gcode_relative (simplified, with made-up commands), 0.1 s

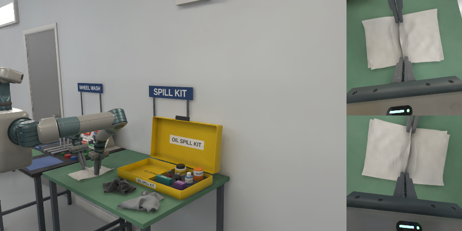R 565 1 17, 0 26 -97, 100 -1 0, 3. L 567 151 18, 0 -43 -90, -100 0 0, 4. Base. Camera -453 -1617 697, 73 66 -16, 67 -74 -1

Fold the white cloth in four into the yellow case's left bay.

T1 G91 G1 X-0.1 Y0.7 Z3.0 A0.0 B0.0 C0.0 S0.9
T2 G91 G1 X0.8 Y-0.1 Z3.0
